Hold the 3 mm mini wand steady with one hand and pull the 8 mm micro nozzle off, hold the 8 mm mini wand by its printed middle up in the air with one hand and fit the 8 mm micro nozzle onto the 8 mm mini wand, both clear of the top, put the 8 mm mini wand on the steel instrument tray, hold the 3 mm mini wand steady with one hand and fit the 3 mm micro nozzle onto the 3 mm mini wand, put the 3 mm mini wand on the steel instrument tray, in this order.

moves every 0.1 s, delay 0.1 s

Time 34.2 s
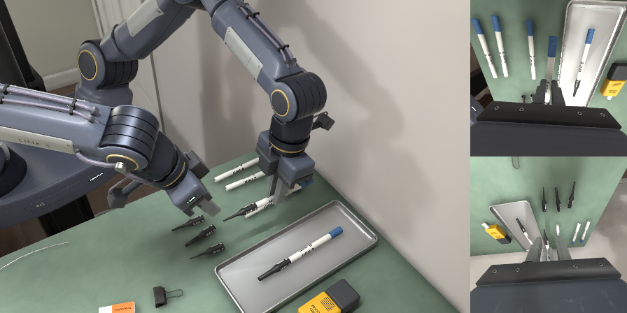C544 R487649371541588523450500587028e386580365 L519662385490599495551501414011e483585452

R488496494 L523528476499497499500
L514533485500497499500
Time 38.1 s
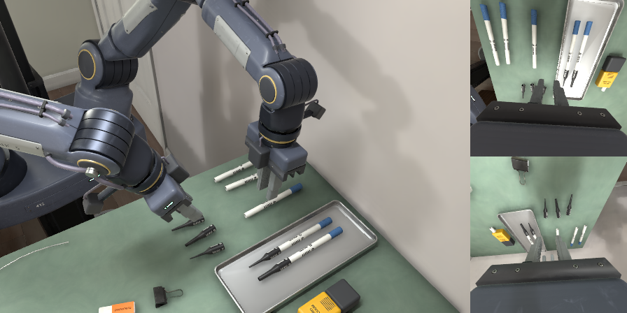C544 R481647368540588524450500587028e381578364 L514654383491599494555500416019e479580452

hold
hold
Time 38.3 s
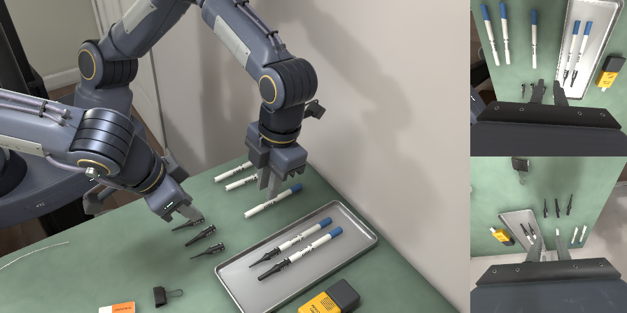C544 R481647368540588524450500587028e381578364 L514654383491599494555500416019e479580452

hold
hold
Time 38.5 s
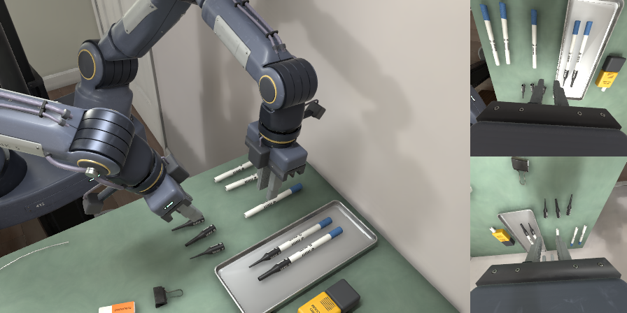C544 R481647368540588524450500587028e381578364 L514654383491599494555500416019e479580452

hold
hold
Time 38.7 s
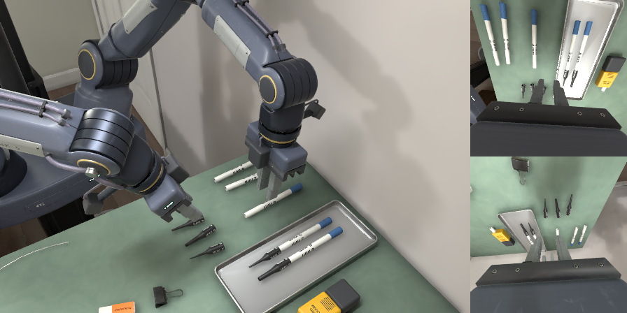C544 R481647368540588524450500587028e381578364 L514654383491599494555500416019e479580452

done
